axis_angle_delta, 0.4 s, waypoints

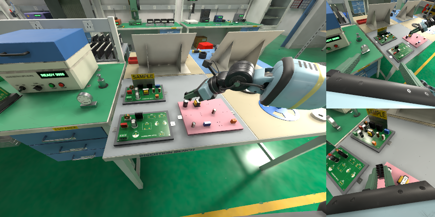R 613 -146 107, 47 53 -71, 76 -65 1, 18. L 391 410 287, 71 -48 -52, -62 -77 -13, 110. Base. Head -3 45. Camera 222 -5 421, 70 -4 -71, -6 -100 0

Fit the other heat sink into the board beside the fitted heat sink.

right position: -2.6 11.7 -0.3; rotation: 0.01 0.01 1.00 28.7; gripper: 0.0
left position: 0.0 0.0 -0.1
base: 0.0 0.0 0.0
head: 0.2 0.0
